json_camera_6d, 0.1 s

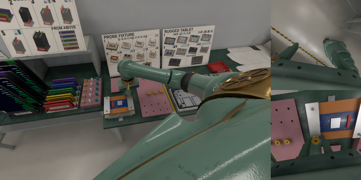R -39 23 665, 0 59 80, -96 23 -17, 34. L -535 376 250, 0 60 80, 79 -50 37, 110. Base. Head -38 53. Camera 624, 0 -60 -80
{"right": {"position": [-0.039, 0.023, 0.665], "rotation": [0.285, 0.771, -0.570, -0.959, 0.230, -0.168], "gripper": 0.034}, "left": {"position": [-0.535, 0.376, 0.250], "rotation": [-0.617, -0.632, 0.468, 0.787, -0.496, 0.368], "gripper": 0.110}, "base": [0.000, 0.000, 0.000], "head": [-0.664, 0.933]}

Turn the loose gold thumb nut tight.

{"right": {"position": [-0.038, 0.024, 0.665], "rotation": [0.742, 0.538, -0.399, -0.670, 0.598, -0.440], "gripper": 0.034}, "left": {"position": [-0.535, 0.376, 0.250], "rotation": [-0.617, -0.632, 0.468, 0.787, -0.496, 0.368], "gripper": 0.110}, "base": [0.000, 0.000, 0.000], "head": [-0.662, 0.933]}
